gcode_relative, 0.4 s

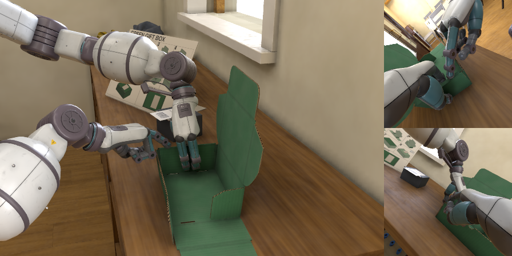R 565 60 56, 37 13 -92, 89 23 39, 0, tips 44 96 117, 41 144 146, 7 50 80. L 690 96 34, 12 5 -99, 13 99 6, 4, tips 21 -47 152, 29 -71 153, 5 -71 153. Base. Camera 407 -845 535, 28 88 -38, 95 -30 -1

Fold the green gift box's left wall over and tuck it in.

T1 M100 (index) -0.8 -7.1 0.1
T2 G91 G1 X0.0 Y0.0 Z0.0 A0.0 B0.0 C0.0 S0.0
